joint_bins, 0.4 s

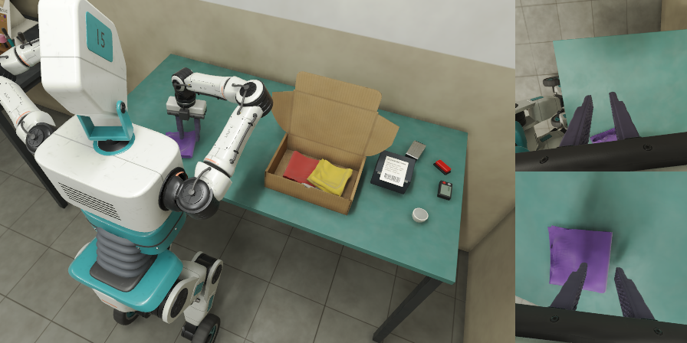R joints 110 7 -108 92 -68 72 -119, 412 36 56, -2 6 -100, 30 -95 -7, 49. L joints 123 69 -99 114 110 -105 -39, 372 327 178, 0 0 -100, 100 8 0, 30. Torso joints 259. Base. Camera -360 -579 1018, 58 25 -77, 40 -91 1

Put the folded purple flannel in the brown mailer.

126 125 127 125 127 128 127 97 128 128 128 128 128 128 128 59 128 128 128 128
